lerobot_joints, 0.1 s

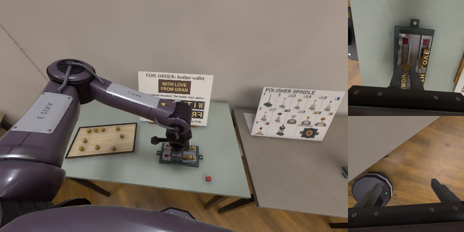R joints 6 15 69 98 1 -114 -48, 223 -640 86, 0 0 -100, -39 -92 0, 110. L joints 95 22 -110 113 -72 -11 96, 396 51 88, 14 1 -99, 99 9 14, 16. Torso joints 796. Base. Head 11 49. Camera 131 14 655, 64 13 -75, 20 -98 0
{"right_j1.pos": 5.6, "right_j2.pos": 15.4, "right_j3.pos": 69.2, "right_j4.pos": 98.1, "right_j5.pos": 1.3, "right_j6.pos": -114.5, "right_j7.pos": -48.4, "right_grip.pos": 100, "left_j1.pos": 94.7, "left_j2.pos": 21.7, "left_j3.pos": -110.2, "left_j4.pos": 113.4, "left_j5.pos": -72.1, "left_j6.pos": -11.3, "left_j7.pos": 95.6, "left_grip.pos": 14, "t1.pos": 796.2, "forward.pos": 0.0, "left.pos": 0.0, "turn_left.pos": 0.0, "pan.pos": 11.4, "tilt.pos": 48.7}

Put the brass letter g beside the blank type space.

{"right_j1.pos": 5.7, "right_j2.pos": 15.5, "right_j3.pos": 69.2, "right_j4.pos": 98.0, "right_j5.pos": 1.3, "right_j6.pos": -114.5, "right_j7.pos": -48.4, "right_grip.pos": 100, "left_j1.pos": 94.2, "left_j2.pos": 21.6, "left_j3.pos": -110.5, "left_j4.pos": 113.0, "left_j5.pos": -71.7, "left_j6.pos": -11.8, "left_j7.pos": 95.3, "left_grip.pos": 0, "t1.pos": 796.2, "forward.pos": 0.1, "left.pos": 0.0, "turn_left.pos": 0.0, "pan.pos": 11.2, "tilt.pos": 48.7}
